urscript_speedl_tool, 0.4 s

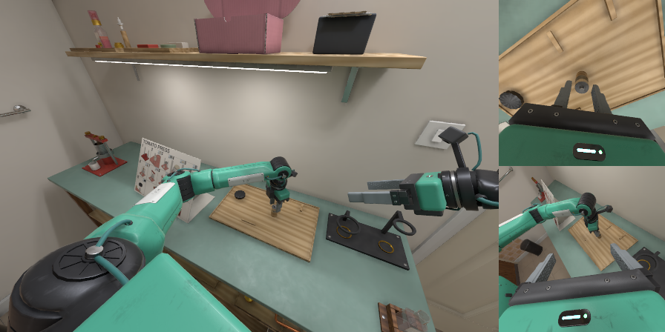R 268 272 279, -60 58 56, 78 25 57, 110. L 115 583 504, 0 100 0, 42 0 -91, 40. Base. Camera 657, 0 58 81, 100 0 0

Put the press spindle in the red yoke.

speedl(in_tool([0.000, 0.000, 0.000, 0.00, 0.00, 0.00]), a=5) # right
rq_move(0) # right
speedl(in_tool([0.001, -0.001, 0.017, 0.00, 0.00, 0.00]), a=5) # left
rq_move(162) # left
set_base([0.000, 0.000, 0.000])
